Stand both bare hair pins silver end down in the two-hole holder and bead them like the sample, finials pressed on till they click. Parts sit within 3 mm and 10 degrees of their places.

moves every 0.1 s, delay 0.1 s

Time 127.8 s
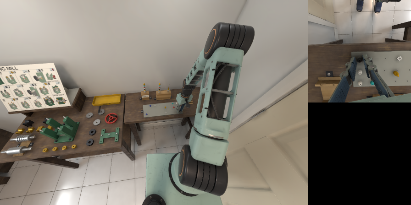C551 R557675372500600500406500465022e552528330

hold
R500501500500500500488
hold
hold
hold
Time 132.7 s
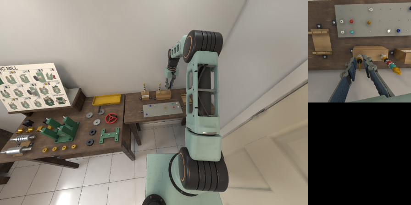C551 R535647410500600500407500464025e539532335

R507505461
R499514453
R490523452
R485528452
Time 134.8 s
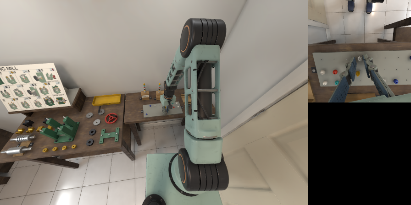C551 R527674369500600500406500465023e533526330

R500502500
R500501500500500500490
R500502500500500500490
R500502500500500500490
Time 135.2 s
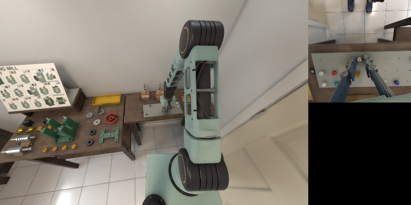C551 R527675369500600500406500465019e533526330

R501501500500500500495
hold
hold
R500497500
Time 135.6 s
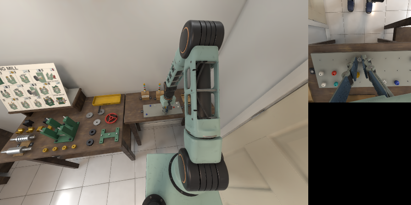C551 R527675369500600500406500465015e533526330

R500492500
R501481503
R502470508
R504463520
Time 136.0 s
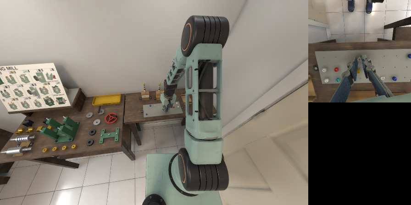C551 R528667370500600500406500465015e534522326

R506460532
R508459538
R508458540
R508459539
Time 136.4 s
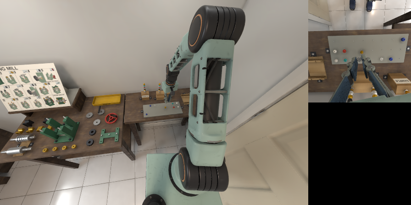C551 R530649385500600500407500465015e537519323

R508460539
R508461538
R507463538
R504471535
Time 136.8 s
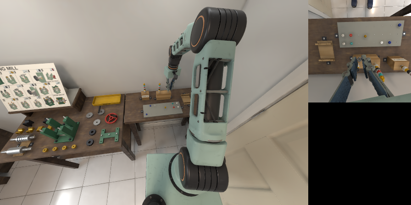C551 R534632402500600500407500465015e539521325

R501482531
R499491524
R499496518
R499498510
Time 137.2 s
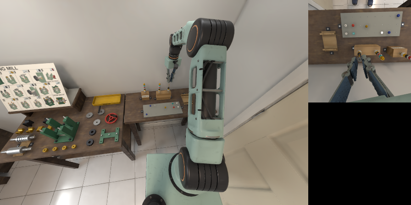C551 R534626413500600500407500464015e538527330

R499499504
hold
R500500501
hold
hold
